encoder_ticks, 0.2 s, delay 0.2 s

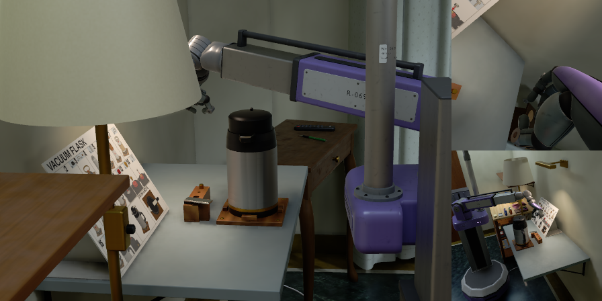R joints -58 97 177 -33 -66 -4, 538 567 258, 41 -41 -82, 59 80 -10, 9, tips 17 27 104, 18 67 105, 6 36 87, -8 32 78, -18 32 71. Torso joints 706. Base. Camera -1295 340 694, 96 9 -28, 8 -100 -4
1394,3149,177,1678,1302,1998,9,17,27,104,18,67,105,6,36,87,-8,32,78,-18,32,71,706,0,0,2048

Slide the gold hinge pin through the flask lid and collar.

1346,3044,192,1457,1291,2174,8,18,29,104,18,66,105,7,36,87,-8,31,77,-18,32,71,706,0,0,2048
